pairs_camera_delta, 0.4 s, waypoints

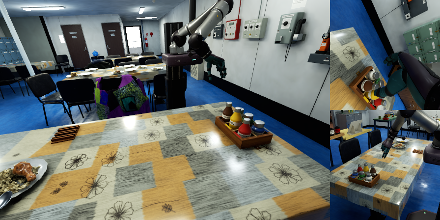R 301 -190 857, 22 97 11, 89 -24 38, 80, tips 15 -1 124, 23 94 125, 7 94 126, -10 40 66, -21 39 59. Base. Camera 1256, -6 -89 -44

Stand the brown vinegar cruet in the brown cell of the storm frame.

done
